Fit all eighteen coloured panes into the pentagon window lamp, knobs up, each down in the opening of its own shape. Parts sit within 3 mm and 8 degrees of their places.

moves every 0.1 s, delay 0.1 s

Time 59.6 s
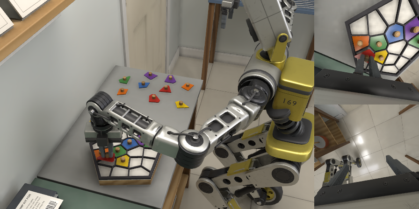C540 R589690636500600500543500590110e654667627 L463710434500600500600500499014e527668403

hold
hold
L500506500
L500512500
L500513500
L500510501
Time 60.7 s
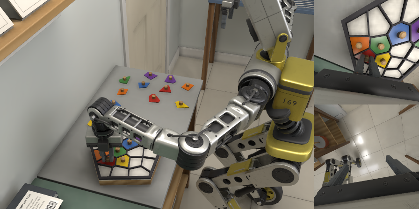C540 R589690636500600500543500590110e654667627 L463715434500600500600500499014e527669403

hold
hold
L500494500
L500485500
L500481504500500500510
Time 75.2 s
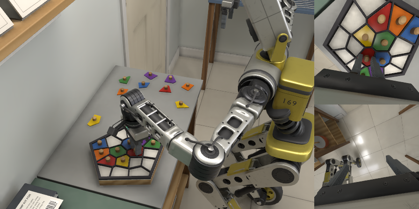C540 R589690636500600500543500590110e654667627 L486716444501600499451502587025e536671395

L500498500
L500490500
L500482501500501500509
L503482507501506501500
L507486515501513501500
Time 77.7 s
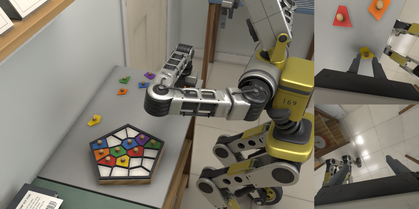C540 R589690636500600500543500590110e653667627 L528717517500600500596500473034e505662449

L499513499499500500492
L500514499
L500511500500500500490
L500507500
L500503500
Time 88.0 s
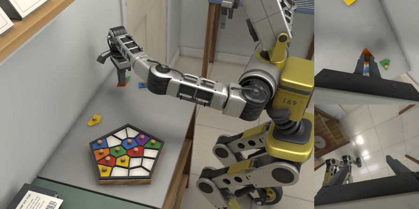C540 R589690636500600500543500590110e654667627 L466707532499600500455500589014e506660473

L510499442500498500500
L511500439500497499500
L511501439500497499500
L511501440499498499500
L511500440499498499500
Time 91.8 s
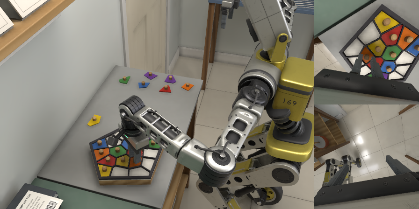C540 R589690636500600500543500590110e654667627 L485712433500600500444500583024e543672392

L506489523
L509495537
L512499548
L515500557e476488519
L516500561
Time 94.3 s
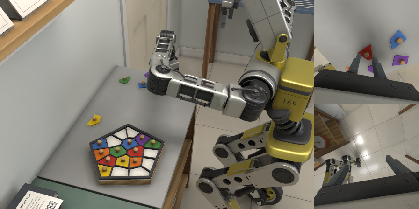C540 R589690636500600500543500590110e653667627 L513717544500600500443500582034e506660472

L500514500
L500512500500500500496
L500508500
hold
hold
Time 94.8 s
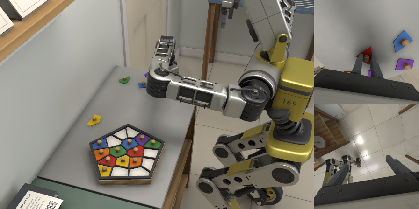C540 R589690636500600500543500590110e653667627 L513723544500600500443500582022e506663472

L500500500500500500478
hold
hold
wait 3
L500483500
L500467499500501500500
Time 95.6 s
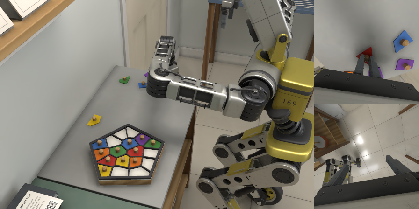C540 R589690636500600500543500590110e653667627 L513722544500600500443500582015e506663472

L496464493500506500500e502479493
L491470485500513500500e500484484
L484479472500524500500
L478488460500534500500
L473495450499542500500
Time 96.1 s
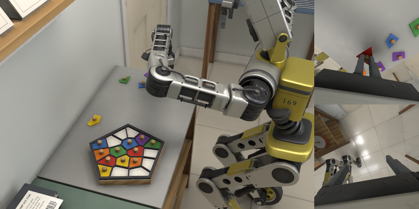C540 R589690636500600500543500590110e654667627 L508706535500600501469499595015e506656465

L470499445499548500500
L469500444499550500500e505507447
L469500444499549500500
L469500445499548500500
L469501445500548500500
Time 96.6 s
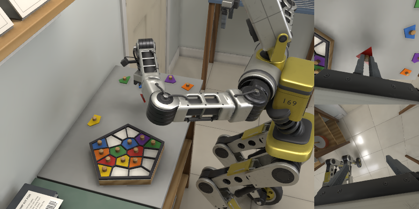C540 R589690636500600500543500590110e654667627 L492706504500600500554500584015e507661437

L470500445500548501500
L471500447499547501500
L472500450499545501500e514502474
L474500454499541500500
R500500500 L479504463500533500500
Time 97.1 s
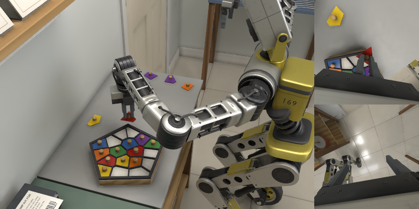C540 R589690636500600500543500590110e654667627 L476706475500600501599500513015e515665418

L486512475500523500500
L493513487500513501500
L497507496
L499502500
hold
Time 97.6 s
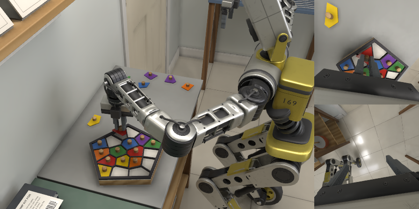C540 R589690636500600500543500590110e654667627 L471710466500600501599500483015e519667413

hold
L501501500
L500506500
L500512499
L500513499
L500510500
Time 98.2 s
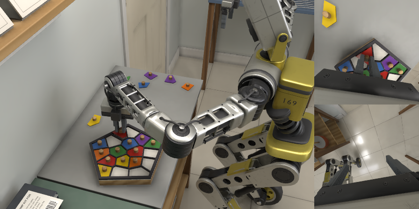C540 R589690636500600500543500590110e654667627 L471713465500600501599500483015e519668412

L500505501
L500502500
hold
hold
L500500500499500500510
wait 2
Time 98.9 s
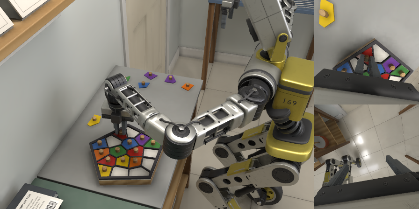C540 R589690636500600500543500590110e654667627 L471715466500600500599500483023e519669412

hold
L500495500
L500486500
L501481504501498500509
L502483512500495500500
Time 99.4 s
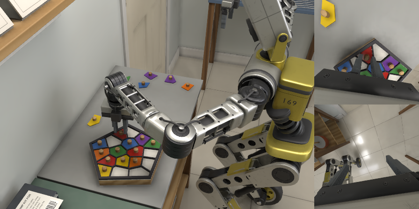C540 R589690636500600500543500590110e654667627 L471713466500600500599500483025e519668413

L505489524500489500500
L508496538500483500500e487492522
L510501550500479500500
L512504558500475500500
L513506563501472499500
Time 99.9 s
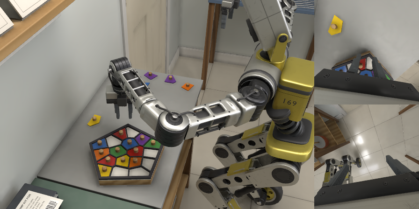C540 R589690636500600500543500590110e653667627 L473708479500600500600500503034e513665422

L513507564501471500500
L514507564500472500500e487495553
L514506564500472500500
L513506564500471500500
L513507564501471500500
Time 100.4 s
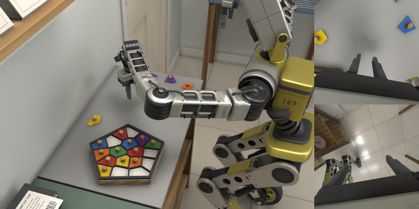C540 R589690636500600500543500590110e653667627 L480711513500600499585500553034e505663450

L513507561501473500500
L511506554501476500500
L508506542501482501500e510498540
L505506529500488501500e509500529
L502505516500492500500e506502516
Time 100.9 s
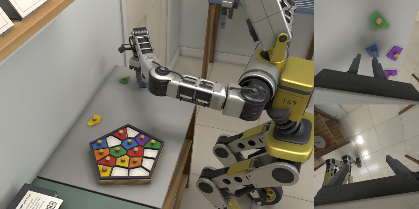C540 R589690636500600500543500590110e653667627 L487715548500600500548500588034e507664479

L501504506
hold
hold
hold
L499507499
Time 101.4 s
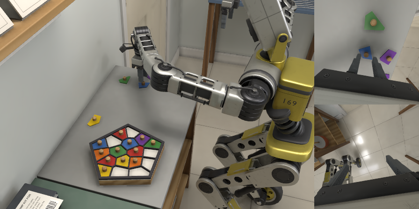C540 R589690636500600500543500590110e653667627 L488717552500600500541500591034e509665483

L499514499500500500492
L500515499
L500511500501500501496
L500507500
L500504500500500500500
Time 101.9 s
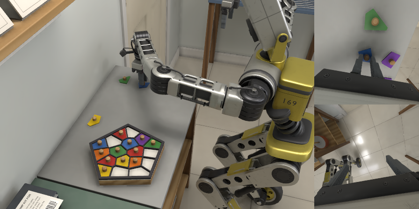C540 R589690636500600500543500590110e653667627 L487722552500600500541500591022e508668482

L500501500
hold
L500499500500500500478
hold
L500500500
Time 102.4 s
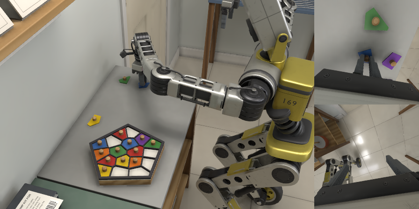C540 R589690636500600500543500590110e653667627 L487723552500600500541500591015e508668482

hold
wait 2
L500483500
L500467499500501500500
L501463492500504500500
L501470482500508500500
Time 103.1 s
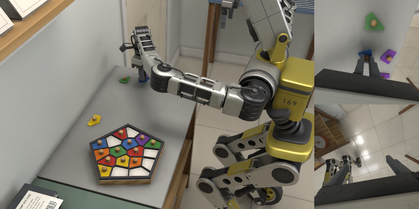C540 R589690636500600500543500590110e653667627 L488714551500600500543500590015e508665482

L501479467500514500500e492487466
L503488454499520499500
L503495442499525499500
L504499435500529500500
L504500432500530500500
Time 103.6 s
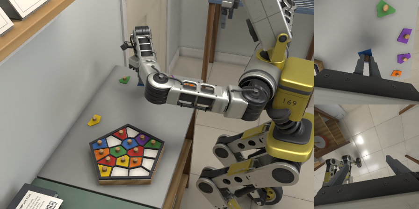C540 R589690636500600500543500590110e653667627 L489706531500600500567500574015e505660461

L504501432499530499500e509504435
L505501432499530499500
L505501432499531500500
L504501432499531500500
L504500432499530499500
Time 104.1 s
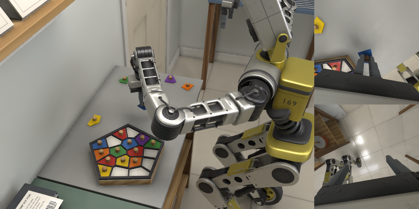C540 R589690636500600500543500590110e653667627 L492706491499600501598501520015e511664426

L504500431499530499500
L504501431499531500500
L504501432499531500500
L504500433499530500500
L503500439499527500500
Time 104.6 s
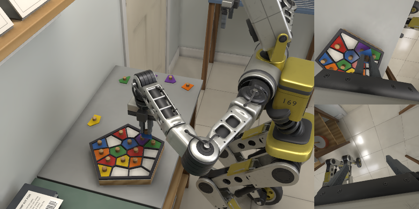C540 R589690636500600500543500590110e653667627 L495706453500600501593500463015e532670398

L503502448499523500500
L502508463499517500500
L501513476500511500500
L500511488
L500505497
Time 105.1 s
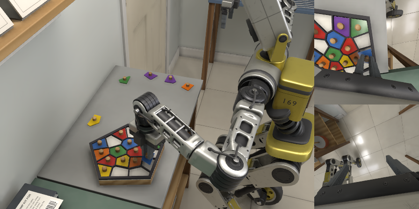C540 R589690636500600500543500590110e653667627 L496709433500600500576500435015e550672388

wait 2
L500500500
hold
L500501500
L500506500
L500512500
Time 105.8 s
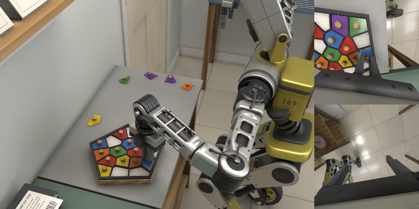C540 R589690636500600500543500590110e653667627 L496710432500600500576500435015e551672388

L500513500
L500510499
L500505500
L500502500
hold
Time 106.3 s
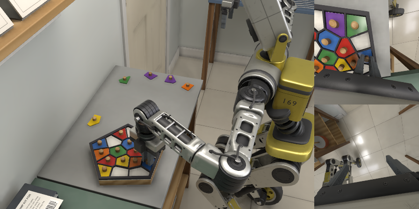C540 R589690636500600500543500590110e653667627 L496715432500600500576500435015e552672387

hold
L500500500500500500510
hold
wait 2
L500495500
L500486500
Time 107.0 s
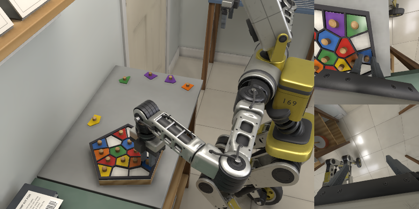C540 R589690636500600500543500590110e653667627 L496716432500600500576500435025e552672387

L499481504500499500509
L497483512500497499500
L495489524501493499500
L492496538501489499500
L489499550502486499500
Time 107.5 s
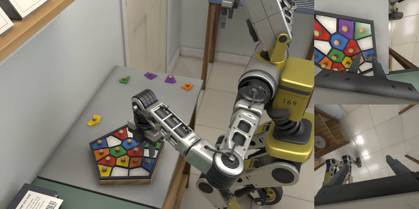C540 R589690636500600500543500590110e653667627 L495708437501600501579500439034e546672390

Re500501500 L486500559503483498500e458492529
L486500563503481498500e458490534
L486500565502481499500e460492538
L486502565503481500500e463494542
L486503565503481500500e467494545
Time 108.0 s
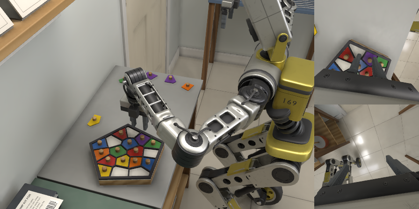C540 R589690636500600500543500590110e653667627 L487708469503600505594499467034e524668407

L486505565503481500500
L485505565504481500500
L485505565504481500500
L485506565503481501500
L485506565503481501500
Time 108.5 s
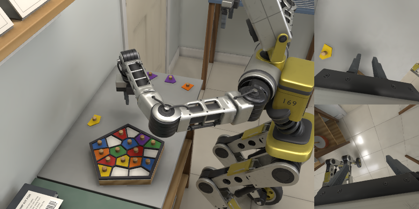C540 R589690636500600500543500590110e653667627 L480710501501599510600499499034e508666433

L485506564504481501500e493498556
L485505564504481501500e498496560
L485505565503481502500
L486506561503482502500
L487506554503484502500
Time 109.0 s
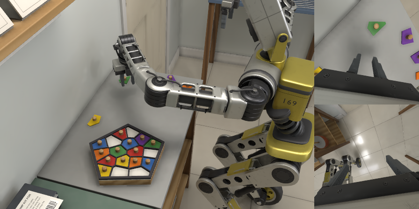C540 R589690636500600500543500590110e653667627 L471713540494599515593499538034e505665467

L489505542502487502500
L492505529502491502500
L494505515501495501500
L496504505
hold
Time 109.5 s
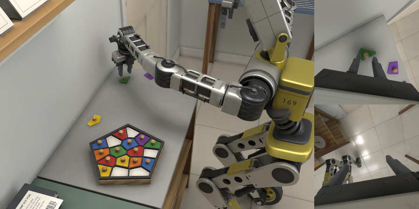C540 R589690636500600500543500590110e653667627 L466716561489598516583500556034e513667492

L499501500
hold
L500500500
hold
L500503499
L499510500
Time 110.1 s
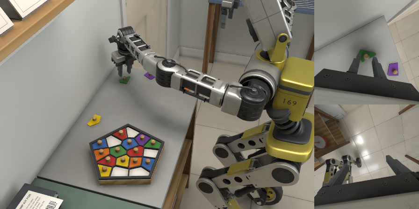C540 R589690636500600500543500590110e653667627 L466716561489598516583500556034e513667493

L499514500500500500492
L500513500
L500509499500500500496
L500505500
L499502500
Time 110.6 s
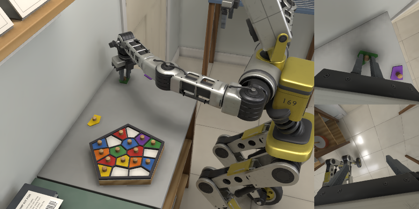C540 R589690636500600500543500590110e653667627 L466722561489598516583500556022e513671492

hold
L500500500
L501500500500500500478
hold
hold
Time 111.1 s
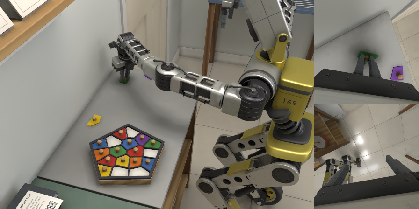C540 R589690636500600500543500590110e653667627 L466723561489598516583500556015e513671492

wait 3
L500483500
L500466499
L501463493500498500500
L502471485500494500500e492482479
L503480472500489500500
